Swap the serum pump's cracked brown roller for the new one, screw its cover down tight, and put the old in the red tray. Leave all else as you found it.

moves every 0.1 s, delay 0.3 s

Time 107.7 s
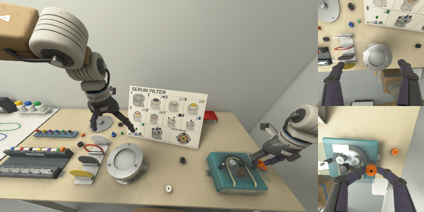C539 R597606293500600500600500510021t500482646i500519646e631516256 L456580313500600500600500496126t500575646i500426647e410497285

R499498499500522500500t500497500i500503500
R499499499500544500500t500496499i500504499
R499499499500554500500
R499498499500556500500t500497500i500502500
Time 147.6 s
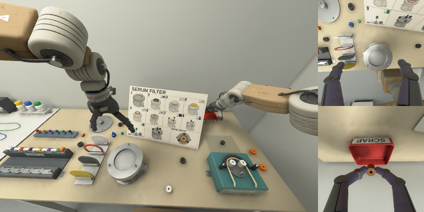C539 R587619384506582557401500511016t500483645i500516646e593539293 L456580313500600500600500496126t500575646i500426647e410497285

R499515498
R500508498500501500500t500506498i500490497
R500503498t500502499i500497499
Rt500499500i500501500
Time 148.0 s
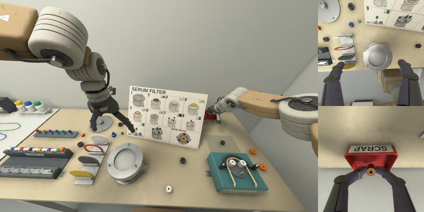C539 R587627384506582557401500511016t500483645i500516646e591546293 L456580313500600500600500496126t500575646i500426647e410497285

Rt500497500i500503500
Rt500496500i500504500
hold
Rt500498500i500503500
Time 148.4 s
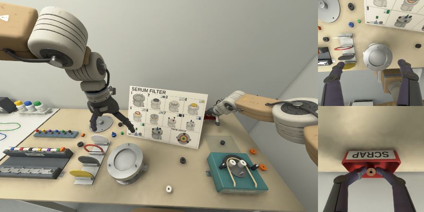C539 R587630384506582557401500511019t500482645i500517646e590548294 L456580313500600500600500496126t500575646i500426647e410497285

Rt500498500i500502500
R500497497
R501492496i500501500
R502483495t500498500i500502500
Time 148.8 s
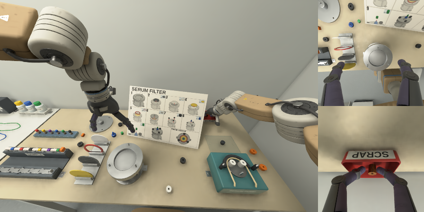C539 R587630384506582557401500511026t500478645i500521646e590548294 L456580313500600500600500496126t500575646i500426647e410497285

R504470491498500501500i500502500
R505461485496499501500
R504460473493499500500
R501467461490499500500
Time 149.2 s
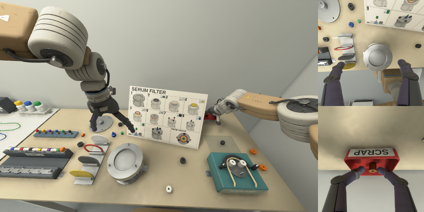C539 R588627383506582557401500511029t500477645i500523647e592545293 L456580313500600500600500496126t500575646i500426647e410497285

R500475453488499501500
R499481449486500502500
R498485447484500501500t500500501
R496486447484499501500
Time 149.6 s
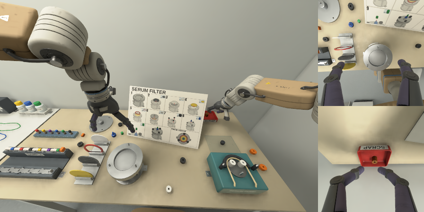C539 R589612373505587550401500510032t500475645i500524647e602532289 L456580313500600500600500496126t500575646i500426647e410497285

R493488448483499502500
R489489448483499502500e500486496
R483491451482499501500e493486500
R477493453482499501500e488486503
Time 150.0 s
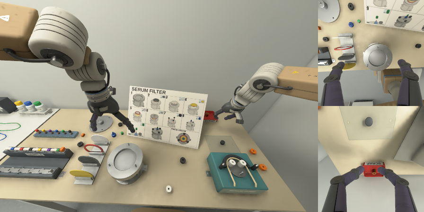C539 R588606352503595532400500509032t500475646i500524647e609523283 L456580313500600500600500496126t500575646i500426647e410497285

R470495454486499501500e489489503
R466497457491500501500e491489501
R463500460495500501500e490490502
R460502463e487493505
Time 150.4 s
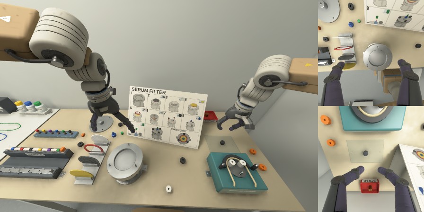C539 R582603330501600508400500508032t500475646i500524647e609518281 L456580313500600500600500496126t500575646i500426647e410497285

R457504465498499501500
R455504469
R454505471499499500500
R453505471
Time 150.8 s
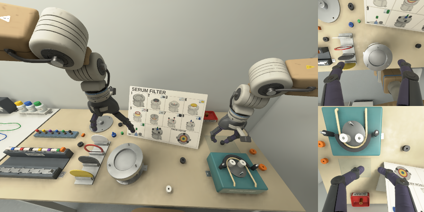C539 R566603314500600501400500508032t500475646i500524647e606513281 L456580313500600500600500496126t500575646i500426647e410497285

R453505471500499501500
R456505472e461501511
R456505472499499501500
R455505472
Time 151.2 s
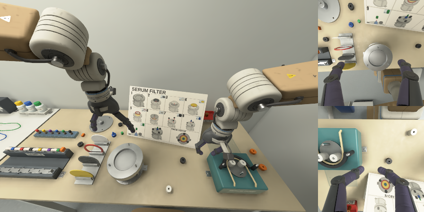C539 R547605301501600500400501506032t500475646i500524647e594513287 L456580313500600500600500496126t500575646i500426647e410497285

R454506471500499500500
R456508473500499500500
R461515475
R469522480500499501500
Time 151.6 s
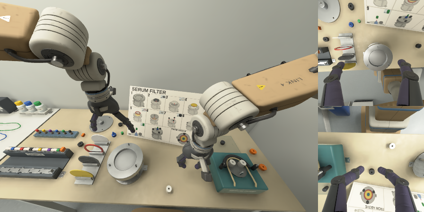C539 R528608290500600500400500505032t500475646i500524647e576514292 L456580313500600500600500496126t500575646i500426647e410497285

R482525488
R492525494500499501500
R499519498
R501511499
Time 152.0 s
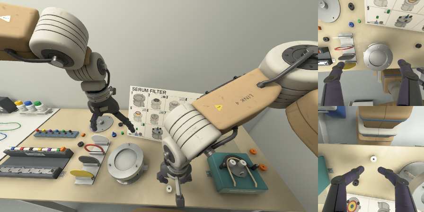C539 R511615279501600500400501504032t500475646i500524647e556520293 L456580313500600500600500496126t500575646i500426647e411497285

R501504499
hold
hold
hold
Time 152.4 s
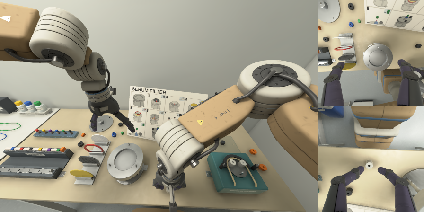C539 R509623278500600500400500503032t500475646i500524647e552527293 L456580313500600500600500496126t500575646i500426647e411497285

hold
hold
R502499500
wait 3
R503504500
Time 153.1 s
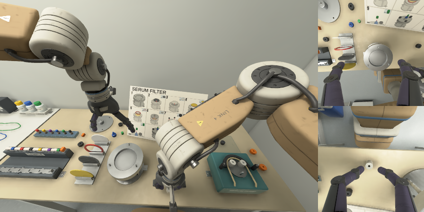C539 R509624278500600500400500503032t500475646i500524647e553527293 L456580313500600500600500496126t500575646i500426647e411497285

R505508501
R504512501
R502515500
R501513498
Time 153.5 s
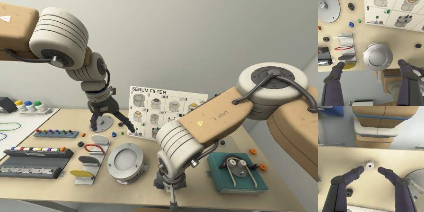C539 R510625279500600500400500503032t500475646i500524647e553528294 L456580313500600500600500496126t500575646i500426647e411497285

R501507499t500506500i500495500
R501503499
R501501499t500506500i500495500
Rt500506500i500495500
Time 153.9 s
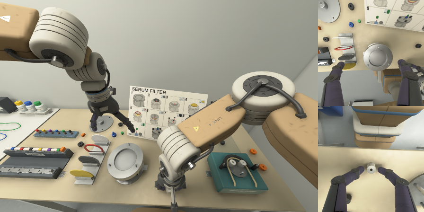C539 R510631279500600500400500503032t500476646i500524647e553532294 L456580313500600500600500496126t500575646i500426647e411497285

Rt500506500i500495500
Rt500502499i500499499
Rt500508496i500487495
R501498499t500516492i500475489
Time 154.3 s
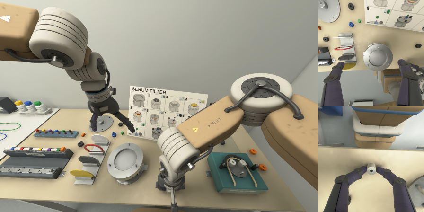C539 R510632279500600500400500503019t500483647i500519647e553533294 L456580313500600500600500496126t500575646i500426647e411497285

R501492499t500521489i500468484
R501482499t500520490
R501468499
R501456499t500514494i500477490
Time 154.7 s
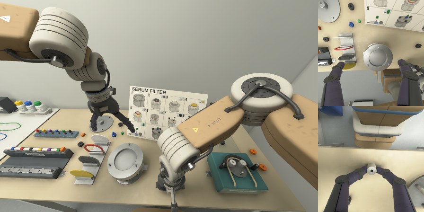C539 R511631279500600500400500503016t500485646i500517646e553533294 L456580313500600500600500496126t500575646i500426647e411497285

R506450500t500511496i500481493
R514450500t500514495i500478491
R528458502t500516493i500475489
R541470503t500519491i500473486
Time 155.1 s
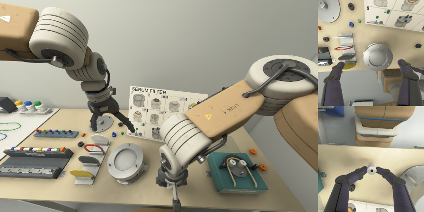C539 R511617279500600500400500503015t500485645i500517646e555524293 L456580313500600500600500496126t500575646i500426647e411497285

R549483504t500521490i500470485e552487494
R554493505e554488489
R554498505t500520490e553490485
R554499505t500518492i500473487e554497483
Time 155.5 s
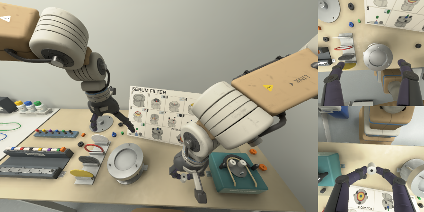C539 R524601281499600500400499503015t500485646i500517646e570512291 L456580313500600500600500496126t500575646i500426647e411497285

R555499505t500519491i500471486e555504480
R554499505t500517492i500474488e553508476
R554499505t500519491i500471486e550504470
R552499505t500520491i500470485e542502468
